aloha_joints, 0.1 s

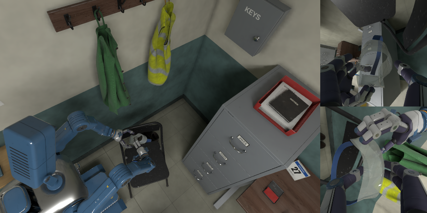R joints 126 -6 94 -83 67 8, 610 24 883, 22 92 -33, -35 39 85, 39, tips 0 -28 145, 12 28 147, -12 28 147. L joints 138 -7 123 -46 50 -75, 585 72 844, 62 -56 -54, 68 73 3, 96, tips 0 57 145, 12 -56 147, -12 -56 147. Torso joints 595. Camera 337 -411 2255, 38 36 -85, 79 -60 9
[2.414, -0.126, 2.142, -0.809, 0.870, -1.314, 0.76, 0.000, 0.057, 0.145, 0.012, -0.056, 0.147, -0.012, -0.056, 0.147, 2.208, -0.104, 1.643, -1.453, 1.171, 0.141, 0.31, 0.000, -0.028, 0.145, 0.012, 0.028, 0.147, -0.012, 0.028, 0.147, 0.595]

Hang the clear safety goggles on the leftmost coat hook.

[2.415, -0.125, 2.143, -0.809, 0.870, -1.315, 0.66, 0.000, 0.050, 0.145, 0.012, -0.050, 0.147, -0.012, -0.050, 0.147, 2.208, -0.104, 1.643, -1.452, 1.171, 0.140, 0.19, 0.000, -0.012, 0.140, 0.012, 0.014, 0.143, -0.012, 0.015, 0.143, 0.595]
